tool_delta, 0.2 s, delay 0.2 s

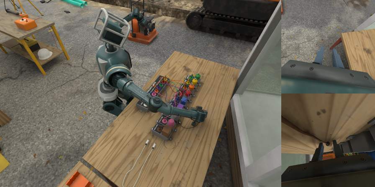R 396 972 697, 24 65 72, -95 0 31, 31. L 43 681 1524, 51 79 35, 57 -1 -82, 27. Base. Camera 988, -3 74 67, 100 4 0

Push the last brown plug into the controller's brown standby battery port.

R498503517499500500501 L500500501500500500500
